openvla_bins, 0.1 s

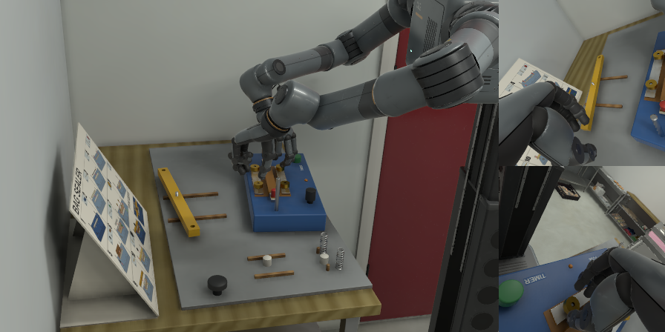R 86 -21 1727, -4 90 44, 59 37 -71, 28, tips 16 24 124, 26 69 124, 6 69 124, -13 40 67. L 9 9 1427, -3 90 44, 84 26 -48, 28, tips 17 -24 124, 26 -69 124, 6 -69 124, -13 -40 67. Base. Camera 840, 3 -90 -44

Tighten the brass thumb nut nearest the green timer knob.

128 132 130 128 127 128 75 128 128 128 128 128 128 128 128 128 128 128 128 128 128 128 128 128 128 75 128 128 128 128 128 128 128 128 128 128 128 128 128 128 128
